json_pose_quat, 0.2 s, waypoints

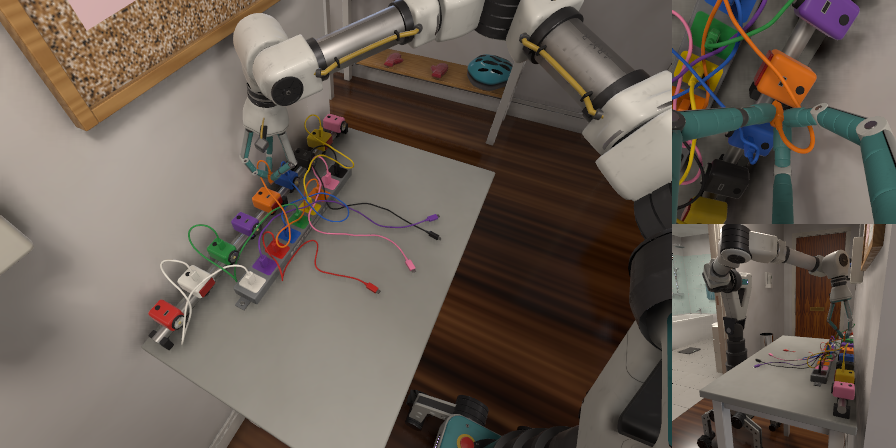R 702 -228 128, 20 0 -98, 98 -1 20, 1, tips 0 -14 197, 2 1 198, -5 1 198. Base. Camera 277 201 681, 32 -53 -79, -88 -47 -4
{"arm": {"position": [0.702, -0.228, 0.128], "rotation": [0.073, 0.708, 0.699, 0.071], "gripper": 0.001, "thumb": [0.000, -0.014, 0.197], "index": [0.002, 0.001, 0.198], "middle": [-0.005, 0.001, 0.198]}, "base": [0.000, 0.000, 0.000]}

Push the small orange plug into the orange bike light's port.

{"arm": {"position": [0.706, -0.229, 0.121], "rotation": [0.076, 0.708, 0.699, 0.073], "gripper": 0.050, "thumb": [0.000, 0.014, 0.185], "index": [-0.036, -0.021, 0.174], "middle": [0.033, -0.020, 0.175]}}
